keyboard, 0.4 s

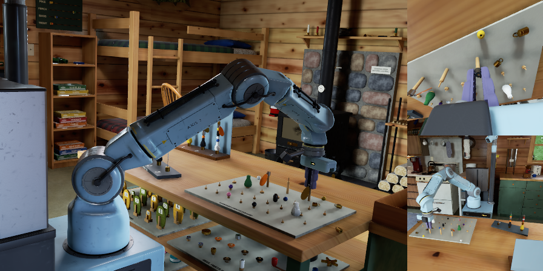R 340 369 1238, 0 100 -1, 54 -1 -84, 11. Base. Camera 432, 1 19 98, 100 -6 0

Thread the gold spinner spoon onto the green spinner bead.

> a5 r38 w3 x3
